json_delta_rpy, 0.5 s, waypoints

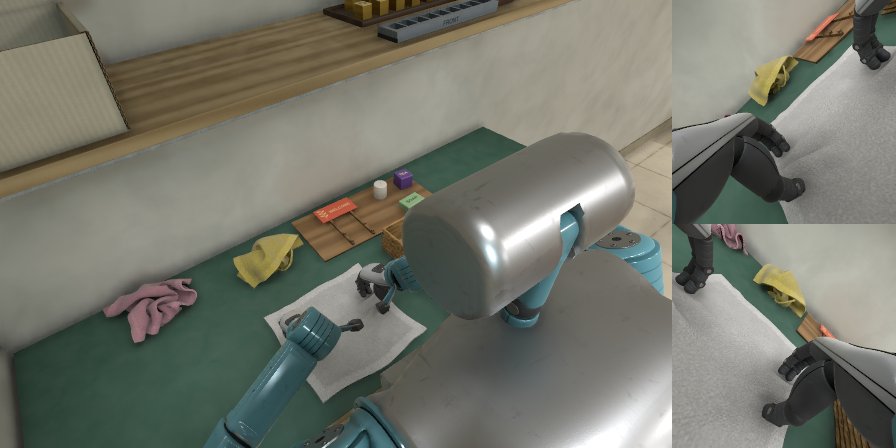R 438 -73 17, 2 0 -100, 100 3 2, 48, tips 15 16 125, 21 79 125, 4 79 126. L 432 126 17, 2 0 -100, -100 -3 -1, 44, tips 15 -18 124, 21 -76 125, 4 -78 125. Base. Camera -37 298 794, 64 -38 -66, -55 -83 -6

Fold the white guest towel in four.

{"right": {"position": {"x": -0.6, "y": -0.2, "z": -3.5}, "rotation": {"roll": -0.2, "pitch": 0.5, "yaw": 0.2}, "grip": 0.27, "thumb": {"thumb_x": 0.9, "thumb_y": 14.9, "thumb_z": -2.6}, "index": {"index_x": -0.1, "index_y": -9.6, "index_z": -1.0}, "middle": {"middle_x": 0.0, "middle_y": -6.9, "middle_z": -1.3}}, "left": {"position": {"x": 0.9, "y": -0.1, "z": -1.4}, "rotation": {"roll": 0.1, "pitch": 0.0, "yaw": 0.0}, "grip": 0.32, "thumb": {"thumb_x": 0.6, "thumb_y": -7.5, "thumb_z": -0.5}, "index": {"index_x": 0.0, "index_y": 5.8, "index_z": -0.5}, "middle": {"middle_x": 0.0, "middle_y": 5.5, "middle_z": -0.5}}, "base": {"forward": 0.1, "left": -0.4, "turn_left": 0.0}}
